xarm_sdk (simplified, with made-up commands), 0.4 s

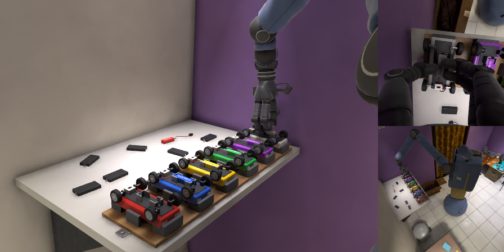R 36 -973 874, -11 9 -99, 62 79 0, 8, tips 0 -18 159, 15 10 158, -15 15 159. Base. Camera 356 109 1231, -4 -95 -31, -100 3 3
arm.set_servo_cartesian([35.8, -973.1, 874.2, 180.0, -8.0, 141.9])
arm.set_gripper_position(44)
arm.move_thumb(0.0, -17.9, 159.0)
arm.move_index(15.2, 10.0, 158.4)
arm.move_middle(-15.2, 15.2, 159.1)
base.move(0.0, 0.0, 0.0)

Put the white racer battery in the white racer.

arm.set_servo_cartesian([35.1, -972.9, 867.4, 180.1, -8.3, 141.8])
arm.set_gripper_position(0)
arm.move_thumb(0.0, -13.5, 156.5)
arm.move_index(15.2, 9.8, 158.7)
arm.move_middle(-15.2, 9.8, 156.8)
